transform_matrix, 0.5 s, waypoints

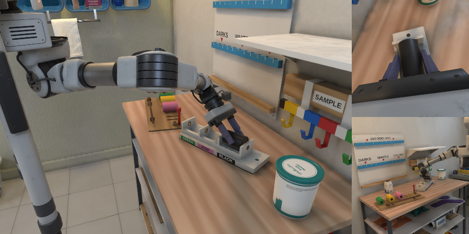R 708 -323 874, 6 -69 -72, -100 -8 0, 49. Base. Camera 75 -785 1307, 57 71 -42, 77 -63 -3
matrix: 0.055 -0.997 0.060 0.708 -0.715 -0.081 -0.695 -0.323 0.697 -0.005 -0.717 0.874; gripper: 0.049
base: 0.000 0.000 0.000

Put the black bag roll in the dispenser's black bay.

matrix: 0.061 -0.996 0.066 0.709 -0.720 -0.090 -0.688 -0.323 0.691 -0.005 -0.723 0.863; gripper: 0.064
